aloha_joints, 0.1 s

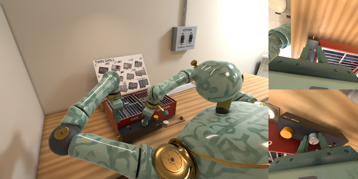R joints 127 1 -100 98 122 -83 84, 464 98 92, 21 15 -97, -59 80 0, 34. L joints 124 56 -84 110 158 -134 16, 473 268 177, 0 -1 -100, 100 -1 0, 28. Torso joints 194. Base. Camera -80 432 606, 81 -40 -43, -46 -89 -4
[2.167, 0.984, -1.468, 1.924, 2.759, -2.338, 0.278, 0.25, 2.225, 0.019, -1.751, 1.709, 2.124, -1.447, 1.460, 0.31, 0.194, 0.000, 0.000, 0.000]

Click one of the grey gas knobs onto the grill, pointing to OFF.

[2.167, 0.984, -1.468, 1.924, 2.759, -2.338, 0.278, 0.25, 2.226, 0.020, -1.751, 1.710, 2.126, -1.447, 1.459, 0.42, 0.194, 0.000, 0.000, 0.000]
